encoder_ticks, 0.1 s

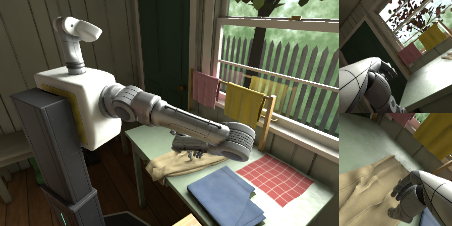R joints 19 81 -73 138 4 -65 98, 401 -346 862, -9 0 -100, 98 -18 -9, 26, tips 15 30 135, 25 72 136, 7 72 135, -11 73 132. L joints 14 57 -111 132 -86 -90 106, 264 157 932, 68 -17 -71, -69 17 -71, 79, tips 11 -4 134, 25 -98 135, 7 -99 135, -11 -99 132. Torso joints 798. Base. Camera -407 -726 1598, 74 49 -46, 54 -84 -2
2261,2970,1221,3615,2096,1311,3166,26,15,30,135,25,72,136,7,72,135,-11,73,132,2204,2694,787,3552,1066,1019,3255,79,11,-4,134,25,-98,135,7,-99,135,-11,-99,132,798,0,0,2048

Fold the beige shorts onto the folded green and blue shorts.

2247,2942,1218,3613,2054,1247,3240,31,15,27,134,25,73,136,7,74,135,-11,74,131,2204,2694,787,3554,1066,1019,3254,79,11,-3,134,25,-98,135,7,-99,135,-11,-98,132,797,0,0,2048
